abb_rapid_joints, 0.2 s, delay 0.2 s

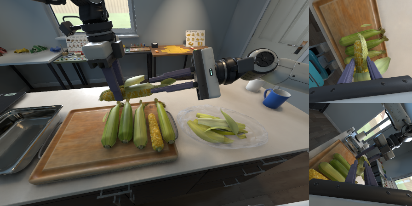R joints 94 74 -85 124 142 -32 -96, 426 -75 278, 26 93 -26, 70 1 72, 21. L joints 135 8 -126 75 -35 80 125, 481 35 228, -2 -8 -100, 98 -22 0, 41. Torso joints 389. Base. Head -12 41. Camera 153 -17 451, 74 -16 -66, -21 -98 0
T_ROB_R: MoveAbsJ [94.0,73.8,-84.5,124.3,142.2,-32.1,-95.7], vmax, fine, tool0;
T_ROB_R: g_MoveTo 20.5;
T_ROB_L: MoveAbsJ [135.4,8.2,-125.9,74.7,-35.5,79.9,124.5], vmax, fine, tool0;
T_ROB_L: g_MoveTo 40.6;
Set_torso [388.6];
Set_base [0.0,0.0,0.0];
Set_head [-11.9,41.0];

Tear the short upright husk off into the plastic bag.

T_ROB_R: g_MoveTo 3.7;
T_ROB_L: MoveAbsJ [135.5,8.3,-125.8,74.7,-35.4,79.9,124.4], vmax, fine, tool0;
T_ROB_L: g_MoveTo 30.8;
Set_head [-12.0,41.0];
